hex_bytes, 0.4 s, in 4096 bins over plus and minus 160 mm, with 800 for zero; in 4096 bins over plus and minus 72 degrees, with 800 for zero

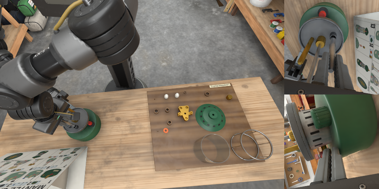R -395 650 249, 81 30 -50, -25 96 16, 3. L -342 512 147, -19 98 7, -33 0 -95, 11. Base. Camera 735, -6 89 45, 100 6 0

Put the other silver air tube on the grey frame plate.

800800800800800800EF980D7FA855800800800FFF800800800
